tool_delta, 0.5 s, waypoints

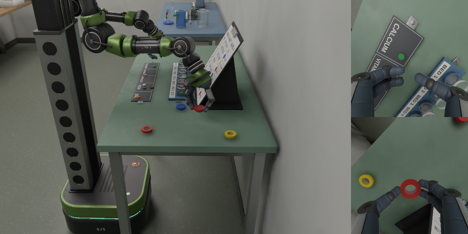R 81 571 1086, 1 100 0, -81 1 59, 34, tips 0 -25 145, 12 27 146, -12 26 147. L -108 592 1719, 6 100 2, 90 -6 43, 18, tips 0 18 130, 12 -17 131, -12 -17 130. Base. Camera 655, -1 49 87, 100 2 0

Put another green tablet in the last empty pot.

R421603493499500483486t500509498i500494499m500492498 L519478536500501492499t500500500i500500500m500500500 B500500500
